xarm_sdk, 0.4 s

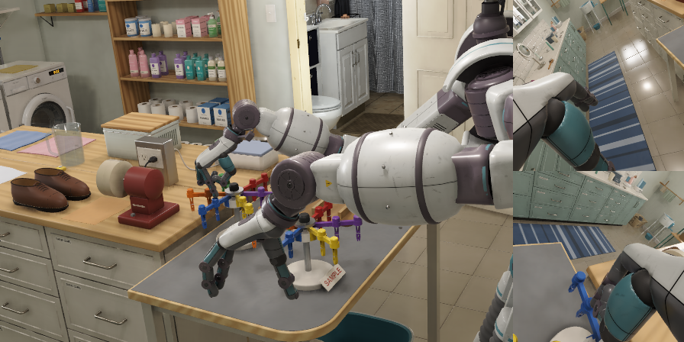R 819 -128 197, 0 1 -100, 90 43 1, 0, tips 30 54 100, 26 59 153, 9 55 93. L 421 601 336, 0 0 -100, -100 0 0, 119, tips 21 14 152, 30 -130 154, 6 -130 154. Base. Camera 3 1582 952, 35 -87 -35, -94 -33 -9
right.set_servo_cartesian([819.0, -128.1, 197.0, 179.6, -0.7, 115.6])
right.set_gripper_position(0)
right.move_thumb(30.0, 53.7, 100.1)
right.move_index(26.3, 58.8, 153.4)
right.move_middle(8.8, 54.7, 93.3)
left.set_servo_cartesian([420.7, 600.9, 335.7, -180.0, 0.0, -90.0])
left.set_gripper_position(850)
left.move_thumb(21.5, 13.6, 151.9)
left.move_index(29.9, -129.7, 153.6)
left.move_middle(5.8, -130.2, 154.5)
base.move(0.0, 0.0, 0.0)

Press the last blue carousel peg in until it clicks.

right.set_servo_cartesian([818.9, -128.7, 200.7, 180.4, -0.6, 115.6])
right.move_thumb(30.2, 54.7, 99.5)
right.move_index(26.0, 61.0, 154.3)
right.move_middle(8.8, 54.7, 93.2)
left.set_servo_cartesian([423.1, 600.8, 335.5, -180.0, 0.1, -90.0])
base.move(0.1, 0.1, 0.0)
